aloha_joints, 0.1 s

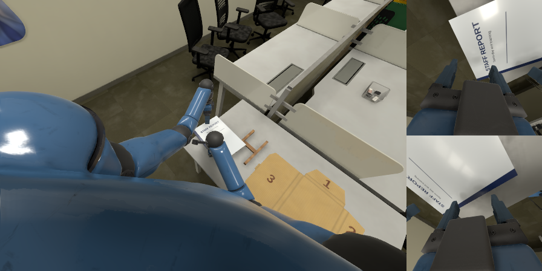R joints -46 6 105 -5 -99 110, 392 85 72, 20 10 -98, -88 -42 -22, 76. L joints -2 34 63 6 -109 -62, 589 178 73, -20 -10 -97, -88 -41 22, 76. Torso joints 652. Base. Camera 91 22 808, 44 16 -88, 34 -94 0
[-0.028, 0.595, 1.108, 0.110, -1.902, -1.078, 0.81, -0.807, 0.111, 1.830, -0.079, -1.732, 1.917, 0.81, 0.652, 0.000, 0.000, 0.000]

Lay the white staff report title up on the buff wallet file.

[-0.023, 0.590, 1.105, 0.126, -1.895, -1.010, 0.81, -0.758, 0.096, 1.852, -0.056, -1.743, 1.794, 0.81, 0.652, 0.000, 0.000, 0.000]
